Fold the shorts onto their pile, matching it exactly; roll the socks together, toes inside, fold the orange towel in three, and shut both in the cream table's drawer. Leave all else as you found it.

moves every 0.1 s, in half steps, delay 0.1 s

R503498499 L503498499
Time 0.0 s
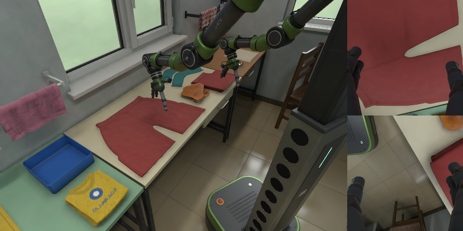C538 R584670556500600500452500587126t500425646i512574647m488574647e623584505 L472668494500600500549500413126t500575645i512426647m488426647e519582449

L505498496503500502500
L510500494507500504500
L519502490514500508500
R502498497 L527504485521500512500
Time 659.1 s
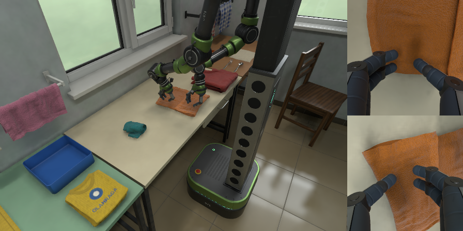C538 R522692528467594507424469556028t500477645i512522647m488522647e600596561 L481693540496594534584521451026t500522645i512479647m488479647e524595480

R550494570501498487500i500503500m500503500 L550488473486500504500i500497500
R552498569501498487500t500496500i500504500m500504500 L551492472486498504500t500504500i500496500m500496500
R554502570503496488500 L555494469486498504500
R553502568503496488500t500496500i500504500m500504500 L559496465487498502500t500504500i500496500m500496500
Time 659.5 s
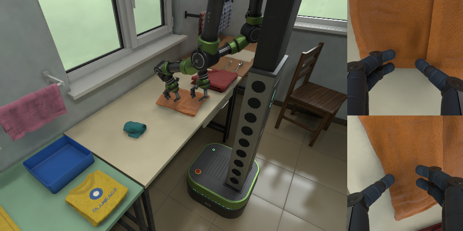C538 R530691539474596507421474555034t500474646i512525647m488525647e606596562 L488692535494596527584519450032t500525645i512476647m488476647e530596475

R551504564504496486500t500497500 L563498462487498502500
R547504555504498486500t500496500i500504500m500504500 L566498462487498502500t500504500i500496500m500496500
R539504545503498488500 L566498462486498504500
R533502535502498489500t500497500i500503500m500503500 L566500462487498502500t500503500i500497500m500497500
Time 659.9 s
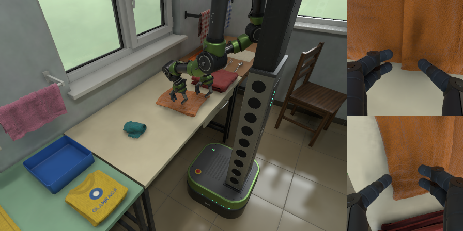C538 R539692550482598508417481553042t500470646i512529647m488529647e612595561 L500691528492598518585516449040t500529645i512472647m488472647e537596468

R527502525500498493500 L564502461490498501500
R523504520499498495500t500498500i500502500m500502500 L564504461492498502500t500502500i500497500m500498500
R521504516499498495500 L566506462492498502500t500502500m500498500
R516504512500498496500t500498500i500502500m500502500 L564506461492496502500t500503500i500497500m500498500
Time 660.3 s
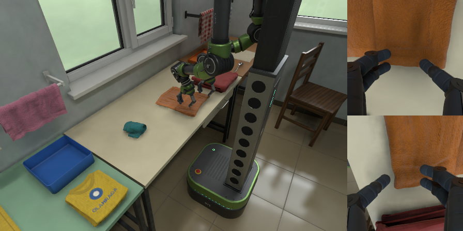C538 R544692555486599507416485552047t500467646i512531647m488531647e614595560 L511692521490599512585514449045t500532645i512469647m488469647e543596460

R514504508500498496500t500499500 L560508463493496500500t500502500m500498500
R511504504t500499500 L551508467494498499500m500498500
R508504502499498497500 L540508475496498500500t500501500
R504502500499500497500 L528504484
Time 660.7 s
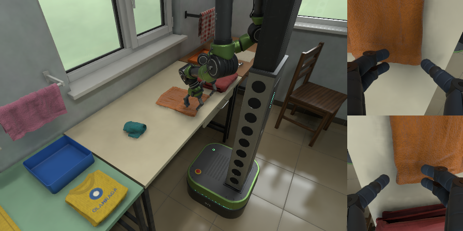C538 R547693557489599506415487551049t500466645i512533647m488533647e614595560 L522693515490599507586512450049t500534645i512467647m488467647e545594452

L514502492498500499500
hold
hold
hold
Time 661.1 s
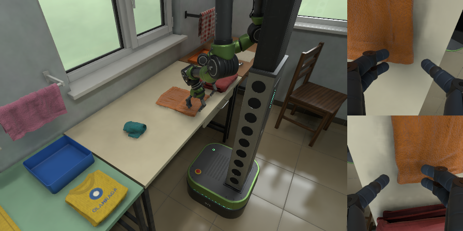C538 R547694557490599506415488551050t500466645i512533647m488533647e614595560 L524694513490599506586512450050t500534645i512467647m488467647e545594450

R500504500 L502504501
R500508500 L502508501500498500500t500499500m500501500
R500516500 L504516500
R501520498t500501500i500499500m500499500 L505520499501496503500i500501500
R503526499 L505526499501496503500t500499500m500501500
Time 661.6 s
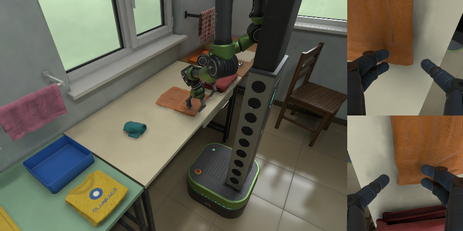C538 R547695557490599506415488551050t500466645i512533647m488533647e612595560 L524696513490599505586512451049t500534645i512467647m488467647e545594451

R503528499 L505528499500494500500
R500528500 L503528499
R500526500 L503526499
R500520500 L503520499
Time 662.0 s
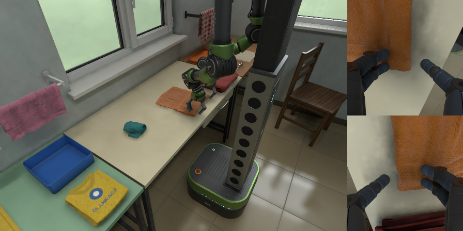C538 R547701557490599506415488551048t500467646i512532647m488532647e609595560 L525701513489599505588512454048t500533645i512468647m488468647e544595453

R502516501 L502514501
R500508500 L500508500
hold
hold
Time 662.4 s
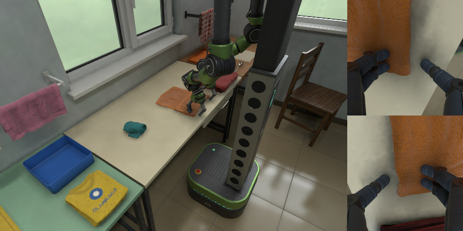C538 R547703557490599506415488551048t500467645i512532647m488532647e608596560 L525703513489599505588512454048t500533645i512468647m488468647e543595454

L500502500i500501500
R497502501501500503500t500504499i500496499m500496499 L497502501501500503500t500496499i500504499m500504499
R497502501502500504500t500512497i500491498m500491498 Lt500488497i500510498m500509498
R496502502t500517496i500487497m500487497 L497502501502500504500t500483496i500513497m500513497
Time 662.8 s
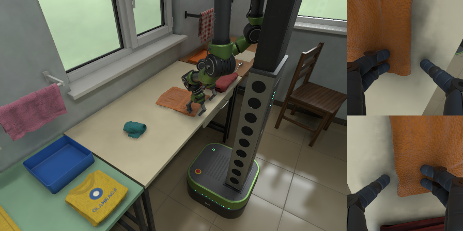C538 R547703557489599506415487551041t500471644i512529646m488529646e608596560 L525703514489599506588513454041t500529644i512471646m488471646e543595454

R496500502t500522493i500482496m500482496 L497502501t500478493i500518495m500518496
R497498501501500503500t500517495i500485497m500485497 L497500501501500503500t500483495i500515496m500515497
R499498502502500504500t500507499i500492499m500492499 L497500501502500504500t500506504i500496502m500496502
R500500500503500506500t500499503i500498501m500497501 L499498502503500506500t500505504i500498502m500497502
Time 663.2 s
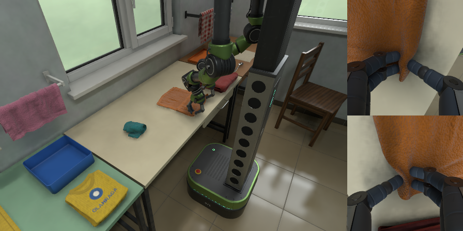C538 R546703557488599507415486551008t500490639i512514643m488515643e608596560 L524703514487599506588514454009t500511639i512485643m488486643e543595454

R500500500503500506500t500497503m500499501 L500500500503500506500t500501502i500501501m500500501
R500500500503500506500t500497502i500501501m500500501 L500500500503500506500m500503500
R499500502505500507500t500497502i500502501m500502501 L497500501503500506500i500503500
R499500502505500507500t500495503i500505502m500504502 L498500499505500507500t500497500i500503500m500503500
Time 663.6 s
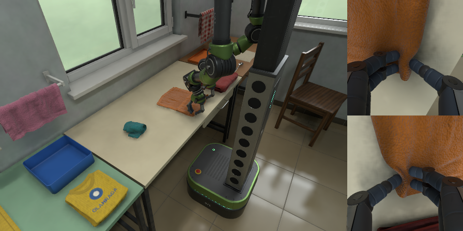C538 R546703558483598510416481551012t500486643i512514644m488515645e610595560 L524703514483598509587519454013t500514643i512484645m488484645e543595452

R498500499505500507500t500493503i500504502m500504502 L500500500505500507500t500497500i500503500m500503500
R500500500505500507500t500497502i500501502m500501502 L500500500505500507500t500495499i500505499m500504499
R500500500505500507500t500503499i500498500m500498500 L499500502502500508500t500492497i500508498m500507498
R500500500503500506500t500509497i500494498m500494498 L499500502503500506500t500493498i500507499
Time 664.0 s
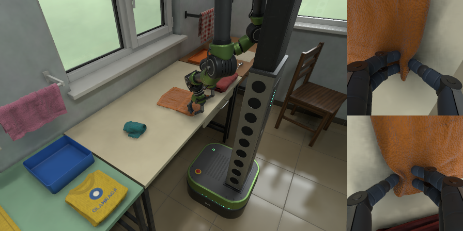C538 R545703558479597513417475550018t500482645i512517646m488517647e613595560 L523703514478597511586525455009t500512643i512485645m488486645e543594450

Rt500511496i500492497m500492497 Lt500495498i500505499m500504499
R499500502501500503500t500507498i500495499m500494498 L500500500501500503500t500498500i500503500m500502500
Rt500502500i500498500m500498500 Lt500500501i500502500m500500501
Rt500500501i500500501 Lt500501501i500501500m500499501
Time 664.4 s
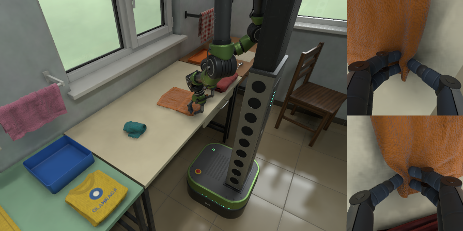C538 R545703558477596513417473550007t500489643i512513645m488513645e614595560 L523703514476596512585527455008t500511643i512486645m488487645e543594450

Rt500499501m500500501 Lt500501501
Rt500499501i500500501 L501500498i500500501
Lt500501501m500499501
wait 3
Rt500499500i500501500
Rm500501500
Li500502500m500502500
Rt500503499i500497499m500498499 L500500500t500497499i500503499m500502499
Rt500508497i500493498m500494498 Lt500492497i500507498m500506498
Rt500513494i500489496m500490496 Lt500489496i500509497m500508497
R501500498t500515493i500488495m500488495 Lt500489495i500510496m500509497
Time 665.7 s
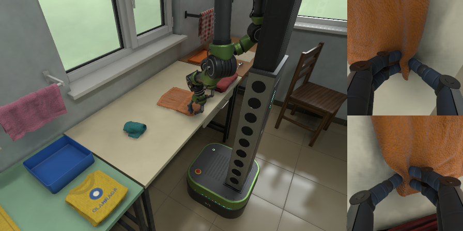C538 R545703558477596514418473550008t500488644i512513646m488513646e614595560 L523703514476596512585527455008t500512645i512487646m488487646e543594449

Rt500518490i500485493m500485493 Lt500483492i500514494m500513495
Rt500520489i500483492m500484493 Lt500481490i500516493m500515494
Rt500521489m500483493 Lt500478488i500518492m500517492
Ri500482492 Lt500478487i500519491m500517492
Rt500521489m500483493 Lm500517492
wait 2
R504494498502500501500 L501494498503502502500
R506488497504500505500 L502488497505504503500
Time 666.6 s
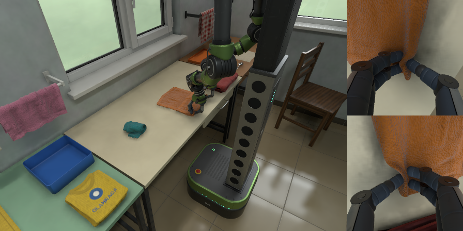C538 R545703558477596514418473550004t500490643i512511645m488511645e614595560 L523703514476596512585527455003t500509643i512489645m488490645e543594449

R513480494507502508500 L505480496508506507500
R515472490507504511500 L504474498508506509500
R518466489507504511500m500482492 L505468496507508511500
R518462489507504511500 L504462498507508511500
